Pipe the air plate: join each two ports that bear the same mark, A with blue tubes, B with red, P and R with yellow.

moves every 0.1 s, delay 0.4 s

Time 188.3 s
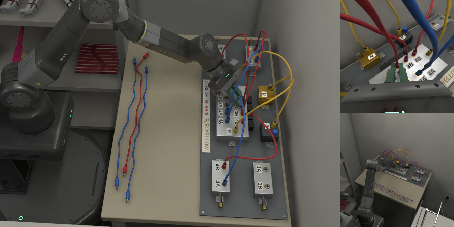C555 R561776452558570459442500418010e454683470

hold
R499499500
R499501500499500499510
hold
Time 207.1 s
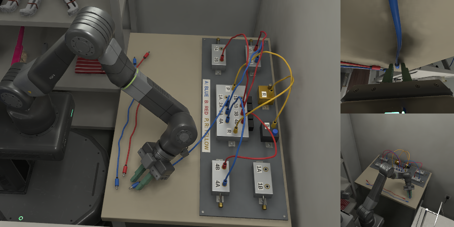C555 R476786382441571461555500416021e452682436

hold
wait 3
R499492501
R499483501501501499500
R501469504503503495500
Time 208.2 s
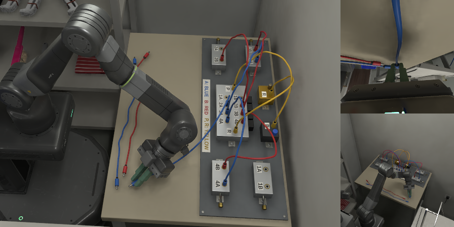C555 R476781383441572463554500416011e450680437

R522493552507507486500
R522497553507507486500
R521497553507506486500
R521497553507506485500
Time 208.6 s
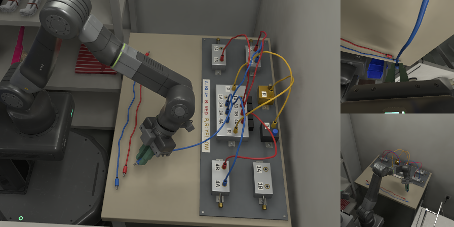C555 R481767396453585474547499412011e438670442

R522497553506507485500
R522497553506507485500
R522497553506506485500
R521497552505506484500
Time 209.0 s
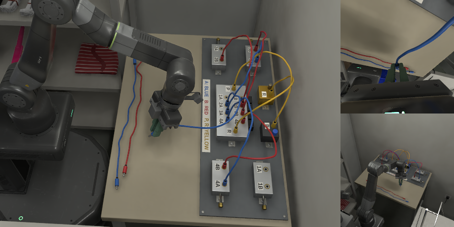C555 R491765419471595487538499408011e432666450

R521497552504507484500
R522497552504507484500
R522497552504506484500
R521497552504506485500
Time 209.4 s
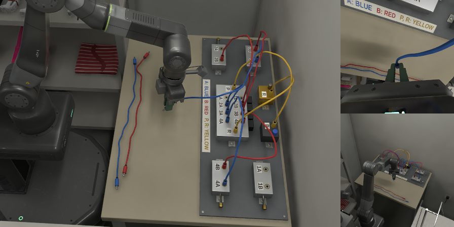C555 R501764442492600497529500404011e426662457

R521497552503506484500
R522497551502506484500
R522497551502506484500
R521497550502506484500
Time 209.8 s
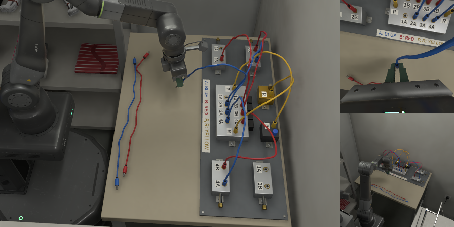C555 R511763465515599502519499402011e421660464

R521497550502506484500
R522498550501506484500
R524498549501505484500
R530500544501505485500
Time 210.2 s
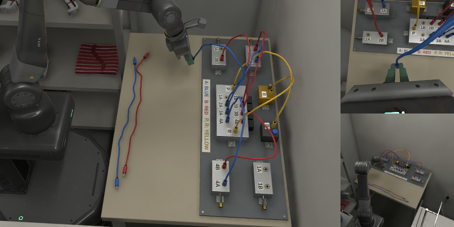C555 R520761488538592503509499400011e419661471

R536504535500505486500
R538514519500503488500
R535522505500502491500
R524522498500501495500
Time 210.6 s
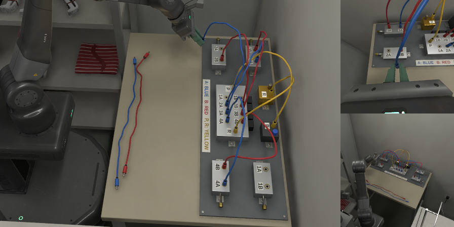C555 R531760510558581500500500400011e423664481

R513516497
R505508497
hold
hold
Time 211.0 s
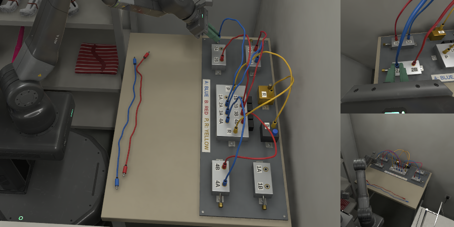C555 R546767517570572496494500400011e435673489

hold
hold
hold
hold
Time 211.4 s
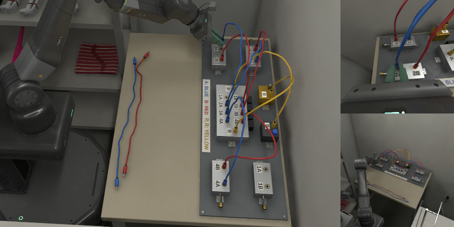C555 R548771517570571496495500400011e439676490

R499499498
hold
hold
hold
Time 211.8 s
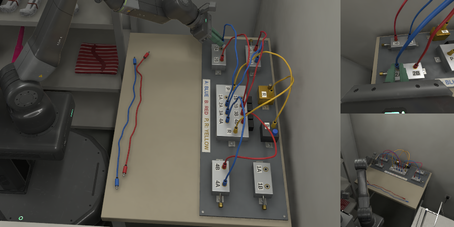C555 R548771517570571496495500400011e439676490

hold
R499502499500500499500
R499505499500500498500
R499505498
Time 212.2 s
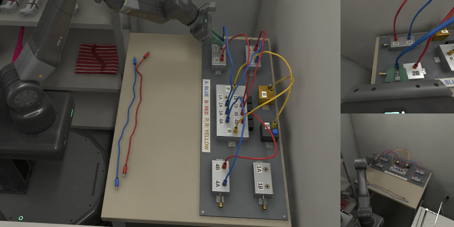C555 R548771516570571496495500400011e439676490

R499505498
R499506499
R499506499
R499505499
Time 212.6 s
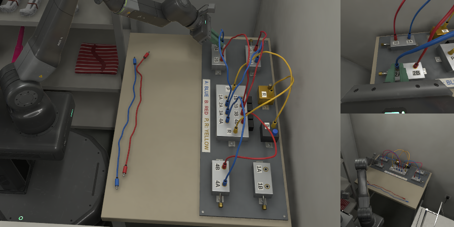C555 R548772516571570496495500400011e440676490

hold
hold
R499508499500500502500
R498514499500500503500
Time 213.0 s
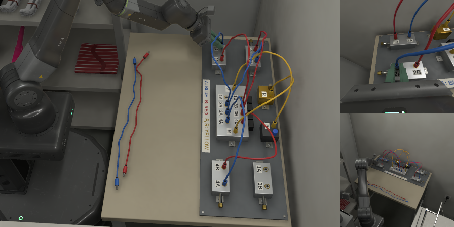C555 R548774516572569496495500400011e441677490

R498516499500500504500
R498518499
R498518499500500505500
R498520499
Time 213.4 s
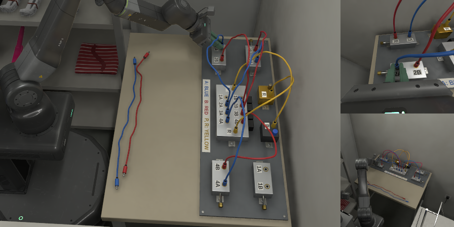C555 R548775517572570496495500400011e442678490

R497521499
hold
hold
R498519499
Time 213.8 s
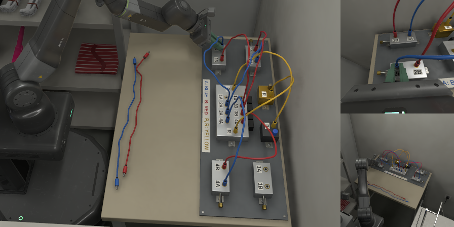C555 R548776516571570496495500400011e443678490

R498510499500500503500
R499500499500500501500
R499498499500500500500
hold
hold
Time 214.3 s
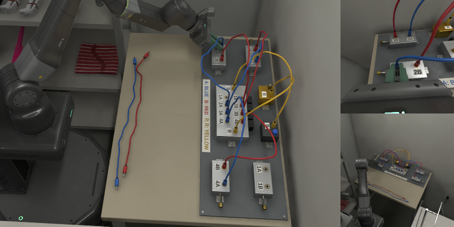C555 R548776516571570496495500400011e443679490

hold
hold
R499497499
hold
hold
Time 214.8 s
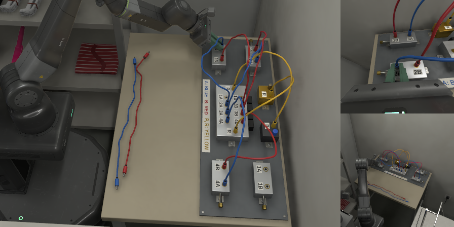C555 R548776516571570496495500400011e442678490

R499498499
R499500499500500500510
hold
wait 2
R498499500
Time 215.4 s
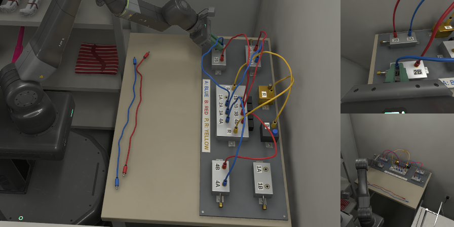C555 R548776516571570496495500400011e442678490

R494493500
R489485499500500501500
R482476499500498505500
R476473500500496510500
R471476500500494514500
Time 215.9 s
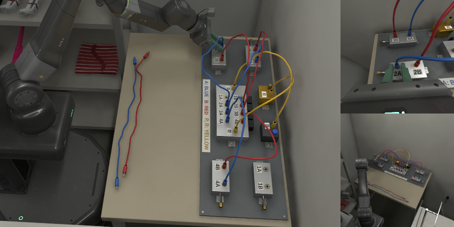C555 R548776516571570496495500400021e442678490

R469482499500492516500
R470488493499490517500
R473494484498490517500
R476498477498490517500
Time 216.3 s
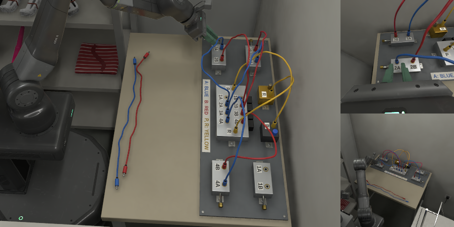C555 R541767516566575498498500400021e433672488

R479499473498490516500
R481501471497490516500
R482502470496489515500
R482502468495489515500
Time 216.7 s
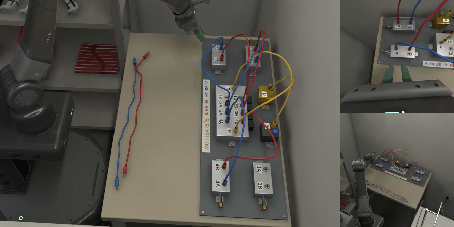C555 R529761513545589505512499401021e426666483

R482502467495489515500
R482503467495489514500
R481503466494489513500
R480503465493488512500
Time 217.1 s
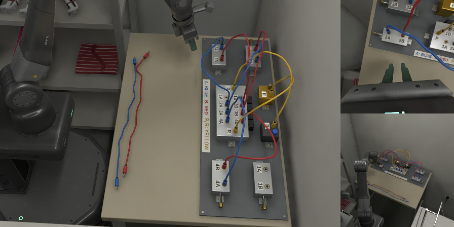C555 R520762501522597507528500404021e426665478

R480503465493487512500
R480503465492487512500
R480502463492488511500
R479502463492487510500
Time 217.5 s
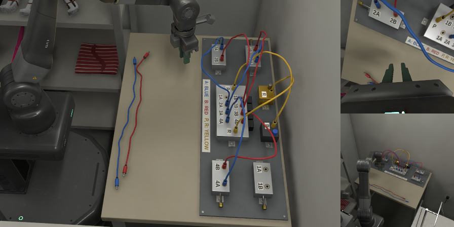C555 R513763487501600501544500410021e429666474

R478502462491486510500
R478503462491486509500
R478503461491486508500
R477503459490486507500
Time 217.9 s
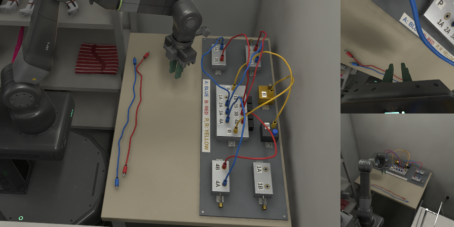C555 R504765471484598488561500421021e431666471

R477503459490486507500
R476503459491485506500
R476503458491485505500
R476503457490485504500
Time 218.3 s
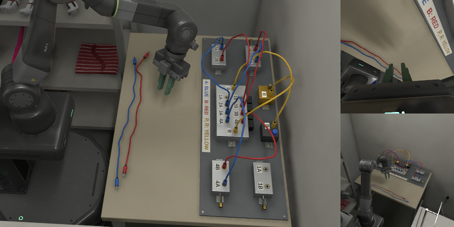C555 R495766454475592471577500436021e430665468

R476503457490484503500
R475504456491484503500
R475504455491484503500
R476509457492485502500
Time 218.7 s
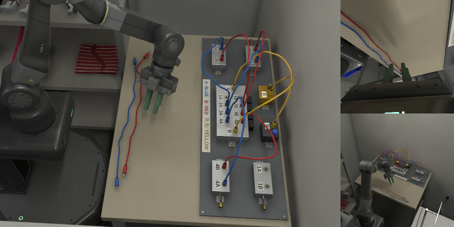C555 R485768435476585453589500455021e426663465

R478514462493486501500
R485516476495491500500
R493516491
R499511498
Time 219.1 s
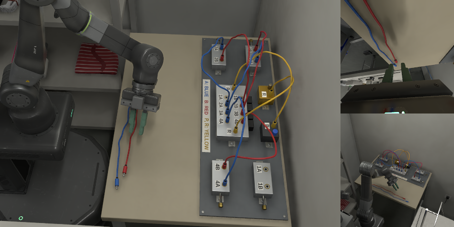C555 R474770416485576436597500478021e420660460

R500504500500500500500
hold
hold
hold
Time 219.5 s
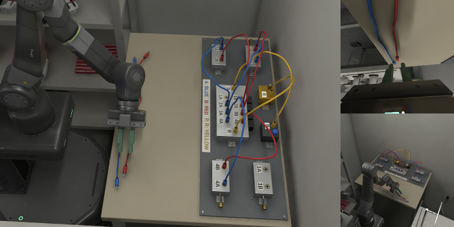C555 R468777404494571430600500491021e421660455

hold
hold
R500500500
R500501500
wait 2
R498504490500501500500
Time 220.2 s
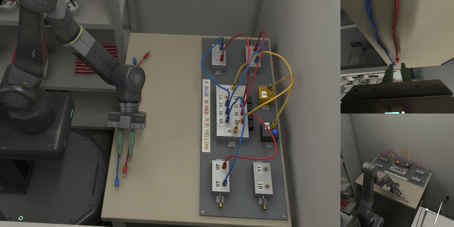C555 R468778404494571430600500491021e422661455

R497510480500502500500
R498513479
R498514484
R498512491
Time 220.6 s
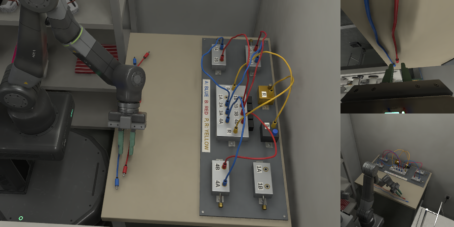C555 R468778404494571430600500491021e423661455

R499509496
hold
R499501500
hold
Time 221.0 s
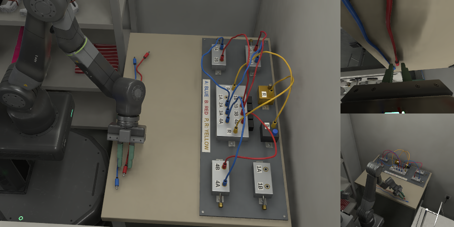C555 R467784396492571430599500489021e428664450

R499500500500500500480
hold
hold
hold
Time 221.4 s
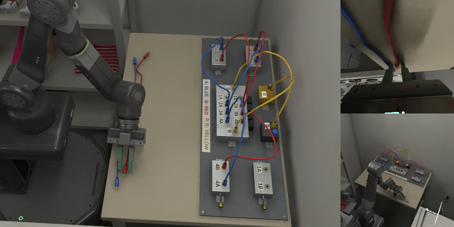C555 R467786395493571430599500490021e431665449

hold
hold
R499493500
R499484500501501500500
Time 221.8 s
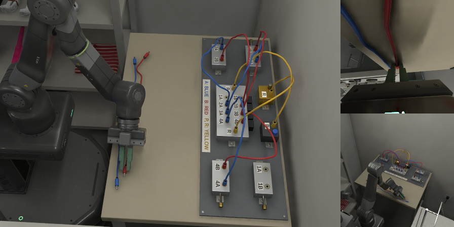C555 R467786395493571430599500490009e431665449

R501473498506504499500
R504466496511507498500
R510466491514509497500
R517471485515509497500
R523480480515509497500
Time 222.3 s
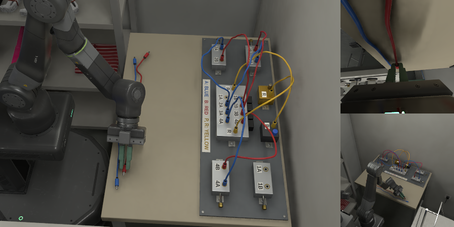C555 R467783395492571430599500489009e427663450

R526488477514509496500
R527493475514509495500
R528495474514509494500
R528496474514509494500
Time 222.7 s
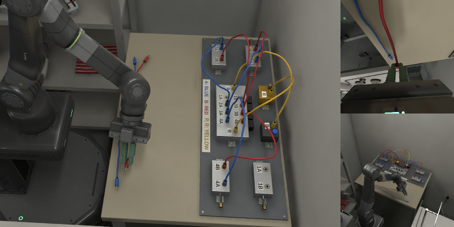C555 R472769391488584447597500477009e417659448

R527496474514509494500
R527495474514509493500
R528495475513509492500
R528496475513509492500
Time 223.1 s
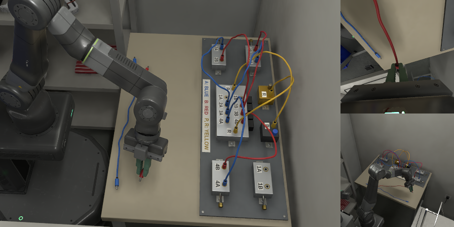C555 R484765380488595469593500464009e424663440

R528496475513509491500
R527495475513509490500
R527495475512509490500
R528495476512509490500
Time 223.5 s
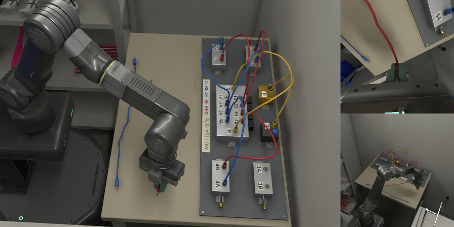C555 R497763368495600492587500451009e433671428

R529496478512509490500
R532496482511509489500
R536496488511509489500
R541497499511508488500
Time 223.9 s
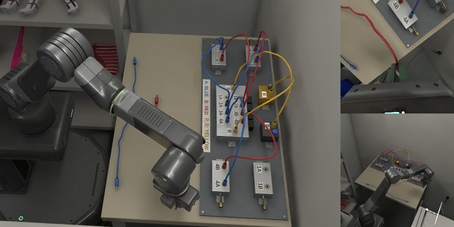C555 R510762357509599512580500439009e441681414

R546499510510508488500
R546499521508506490500
R544500530507504491500
R543500533506503492500
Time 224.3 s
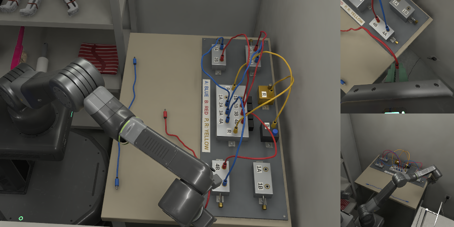C555 R524760349527593526570500429009e447694403

R543500533505502492500
R543502534505502493500
R541503533505502493500
R535511528505502493500
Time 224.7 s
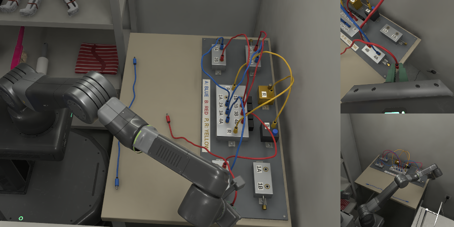C555 R545761357543583535564500423009e454702402

R527518522504501494500
R517519515
R508513508501501499500
R502506504
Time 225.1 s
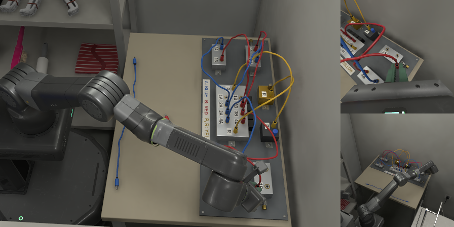C555 R564762371552575540561500421009e461708407

hold
R499499501
hold
hold
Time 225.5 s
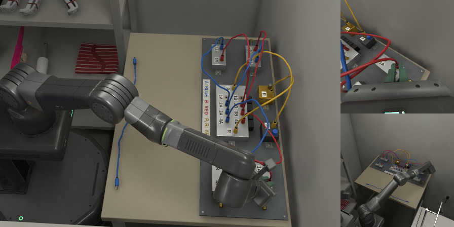C555 R573770378557571543560500420009e465713409

hold
hold
hold
R499498502
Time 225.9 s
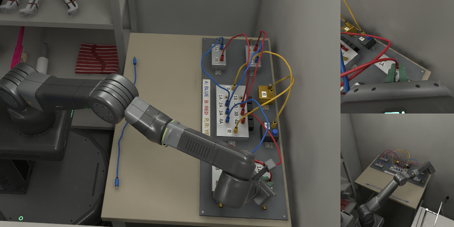C555 R573770378557570543560500420009e465713409

hold
hold
hold
hold
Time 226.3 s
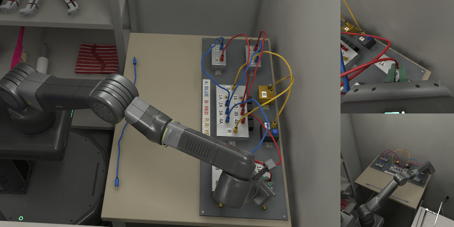C555 R573770378557571543560500420009e465713409

R499502501
R500505501
R500505502500500499500
R499504502
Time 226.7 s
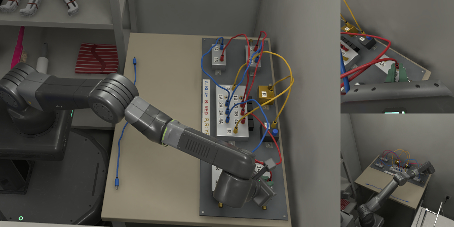C555 R573770378557571543560500420009e465712409

R499504501
R499506500
hold
hold
